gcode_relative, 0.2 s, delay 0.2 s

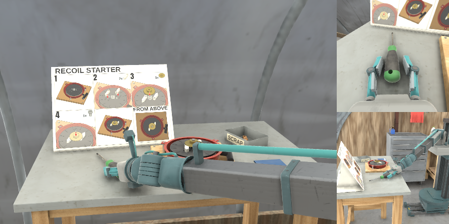R 803 710 877, 85 38 -37, 41 -91 0, 52. Camera -147 705 1341, 95 -14 -29, -15 -99 1

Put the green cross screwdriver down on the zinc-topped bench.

G91 G1 X-7.7 Y-3.7 Z32.1 A-0.8 B1.8 C0.0 S68.0
